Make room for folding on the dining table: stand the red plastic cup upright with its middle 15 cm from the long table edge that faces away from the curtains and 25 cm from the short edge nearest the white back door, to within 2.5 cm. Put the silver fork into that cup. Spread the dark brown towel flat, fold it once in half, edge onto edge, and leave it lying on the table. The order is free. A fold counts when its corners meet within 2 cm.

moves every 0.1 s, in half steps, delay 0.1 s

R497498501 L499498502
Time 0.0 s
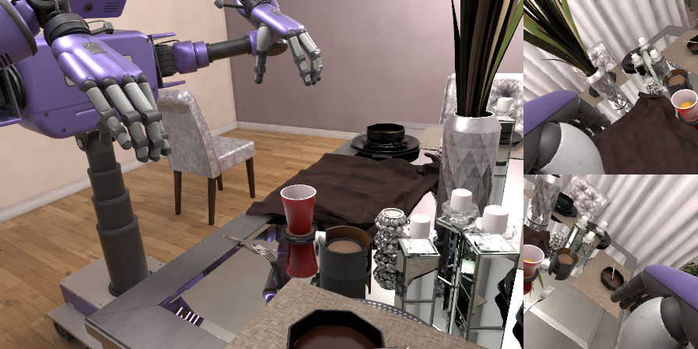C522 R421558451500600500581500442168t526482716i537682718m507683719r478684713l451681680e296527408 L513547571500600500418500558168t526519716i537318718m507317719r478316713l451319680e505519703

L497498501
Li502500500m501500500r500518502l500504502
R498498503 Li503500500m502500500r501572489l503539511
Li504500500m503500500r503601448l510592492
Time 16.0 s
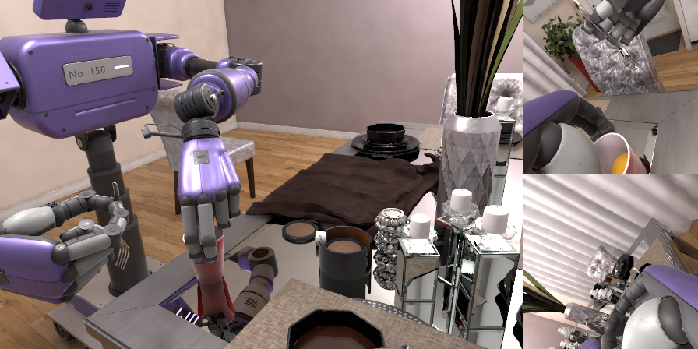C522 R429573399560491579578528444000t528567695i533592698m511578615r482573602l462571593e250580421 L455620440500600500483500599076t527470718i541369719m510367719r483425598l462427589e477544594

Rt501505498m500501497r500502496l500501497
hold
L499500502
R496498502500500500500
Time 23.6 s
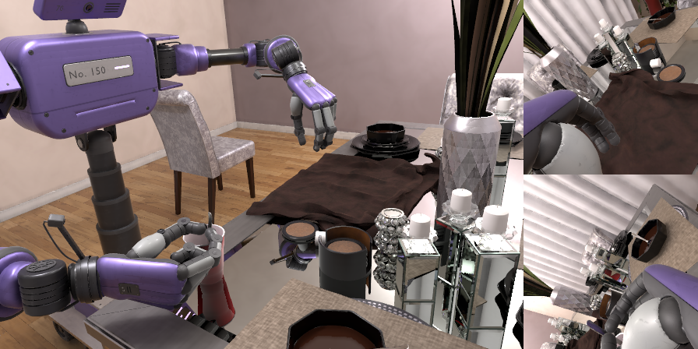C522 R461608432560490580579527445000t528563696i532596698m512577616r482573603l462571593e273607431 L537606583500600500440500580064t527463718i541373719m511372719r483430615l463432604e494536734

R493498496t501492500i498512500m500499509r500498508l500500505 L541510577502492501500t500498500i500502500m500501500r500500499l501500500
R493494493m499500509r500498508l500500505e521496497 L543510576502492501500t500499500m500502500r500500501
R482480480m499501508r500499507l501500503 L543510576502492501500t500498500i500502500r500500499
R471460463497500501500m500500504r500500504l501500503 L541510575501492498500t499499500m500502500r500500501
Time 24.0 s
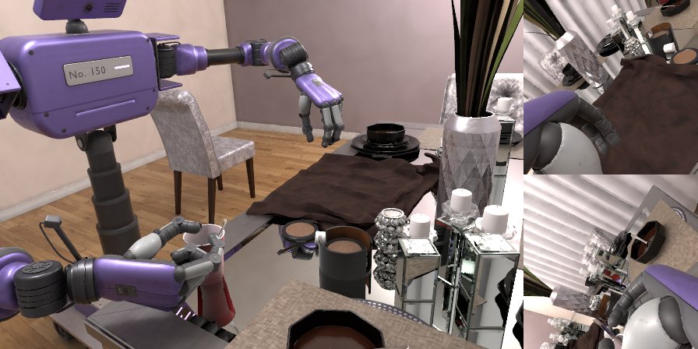C522 R459606429560489580579527445011t529555696i530609698m511576626r483570612l462571599e271605430 L547609600499600500436500577060t527461718i541375719m511374719r483430615l463432604e487537745

R464444456488498504500m500501503r500500503l501500503 L537514573501494498500t500497500i500502500r500500499l500500499
R467434458477496507500m500501502l500499502 L538518568501494498500t500501500i500501500m500499500r500500501l500500501
R479438473470496510500l500499502 L538522564t499500500m500501500
R488448485465494511500l501499502 L536530560502496501500t500501500m500501500e498502503
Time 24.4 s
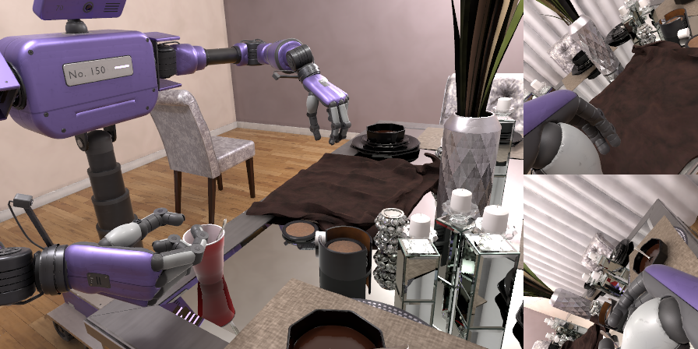C522 R453596422559500581578524443011t529555696i530609698m511576629r483570615l462570602e267596425 L554612613500600500433500574058t526460718i541376719m511375719r483430616l463432604e482537752

R493454493465494511500 L533536553m500501500
R493456493465496511500l501499501e524434468 L532536548r500500499l500500499
R494456494466496509500e524438473 L524534541
R493454496464496508500 L519528533
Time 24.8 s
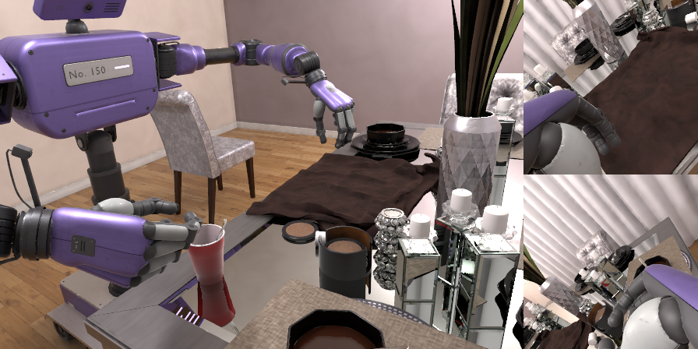C522 R452589420555526580579516441011t529555696i530609698m511576629r483570616l463569604e266579417 L561621624499600500432499574058t526461718i541376719m511376719r483430616l462432604e479536757

R493458496465496511500 L512518519l501500500
R495456497466496509500
R495456497466494509500
R494460499469494509500
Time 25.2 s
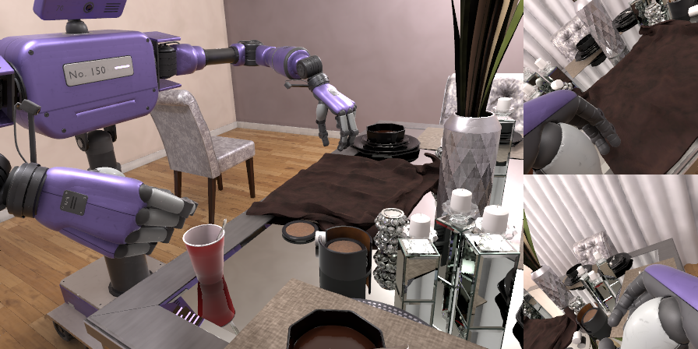C522 R451581418548552570581505441011t529555696i530609698m511576629r483570616l463569604e267563411 L564624628499600500432499573058t526461718i541376719m511376719r483430615l463432604e477537759

R496466500474496508500 L497498501
R496476502481498505500
R499486502490498501500
hold
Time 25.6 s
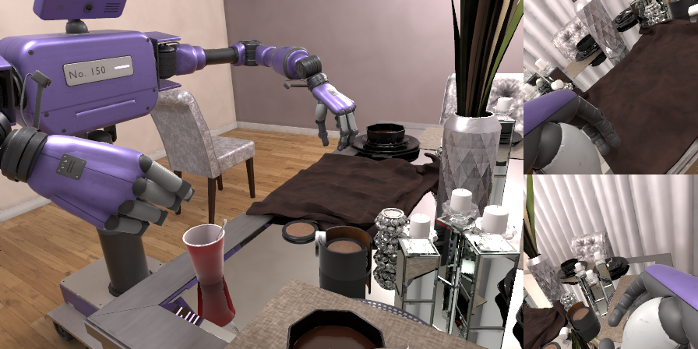C522 R450576417544564562582500442011t529555696i530609698m511576629r483570616l463569604e269558410 L564624628500600500432500573058t526461718i541376719m511376719r483430615l463432604e477537759

hold
hold
R496496502
Rt500496505i499506507m499500507
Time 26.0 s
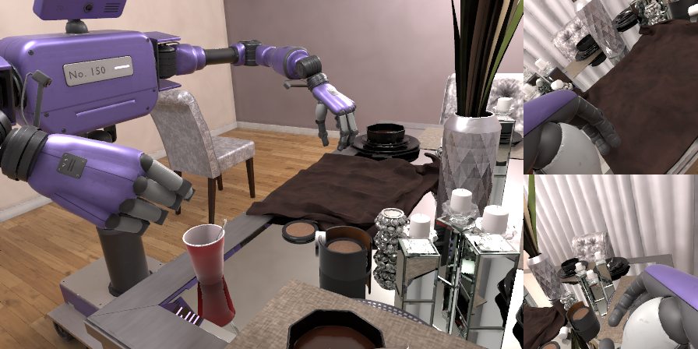C522 R450576417544564563582500443011t529555696i530609698m511576629r483570616l463569604e269558410 L564624628500600500432499573058t526461718i541376719m511376719r483430615l463432604e477537759

Rt499476519i496531520m498506536
Rt498448522i505555521m496542573
Rt498439512i509552510m497581574
Rt499457501i507532499m501593543
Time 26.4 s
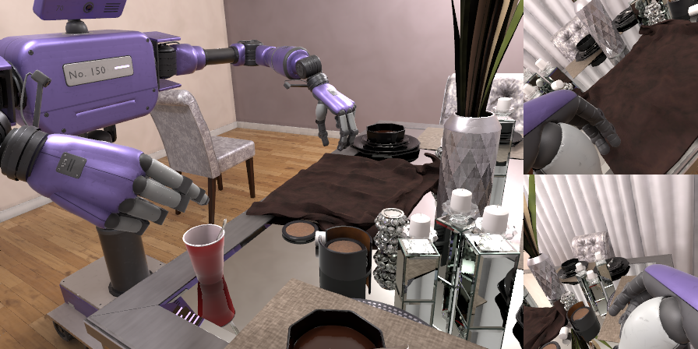C522 R450576417544564563582500443115t527503720i534667722m507621708r483570616l463569604e269558410 L564624628500600500432499573058t526461718i541376719m511376719r483430615l463432604e477537759

Ri508515497m504559512
Rt499493498i506507498m504527500
Ri504504499
Rm500503500
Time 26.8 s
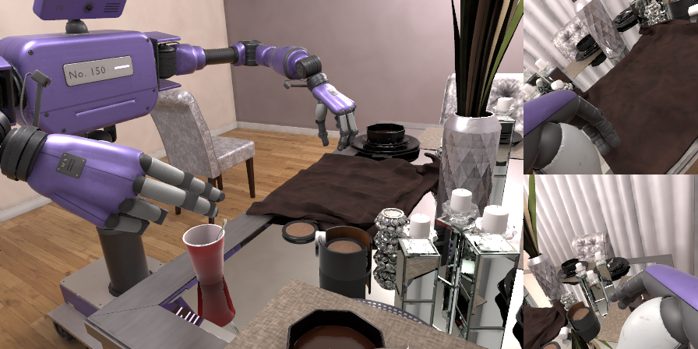C522 R450576417544564563582500443168t526482716i542683718m511683719r483570616l463569604e269558410 L564624628500600500432499573058t526461718i541376719m511376719r483430615l463432604e477537759

hold
R504496517496500502500t500513501i500492501m500491500
R514496546490498505500t500516502i500488501m500488500
R523494573483496508500t500514501m500488500e560490495
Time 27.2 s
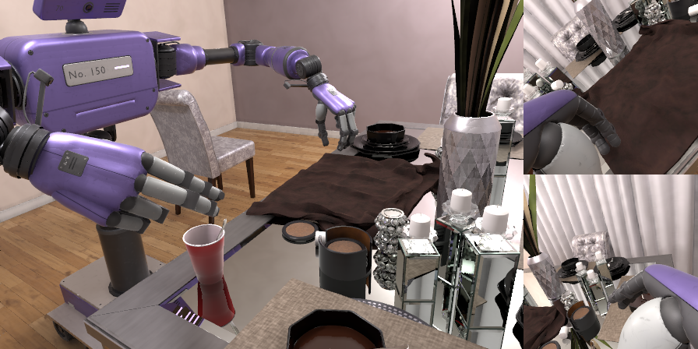C522 R451576421543566561582500443153t526494718i541671722m511675719r483570616l463569604e271557410 L564624627500600500432499573058t526461718i541376719m511376719r483430615l463432604e477537759

R528492588479494511500t500511500i500497498m500488500e574488494
R529490591478494512500t500510500i500493499m500488500e583488495
R528494592478494512500t500510499i500490499m500488500e591488497
R529492593479494511500t500510500i500490500m500488500
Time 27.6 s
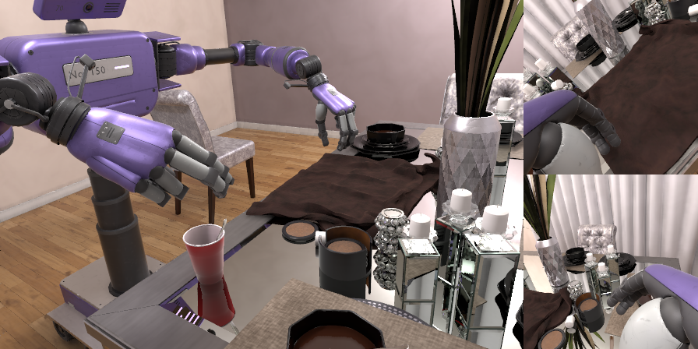C522 R457576439535579551584498446126t526508718i541661720m511659719r483570616l463569604e283553408 L564624627500600500432499573058t526461718i541376719m511376719r483430615l463432604e477537759

R529492593479492511500t500510500i500489500m500488500
R529494593479492511500t500510500i500488500m500488500
R531496594481492512500t500509500i500489500m500488500
R529496593481492512500t500509500i500489500m500488500e612478517
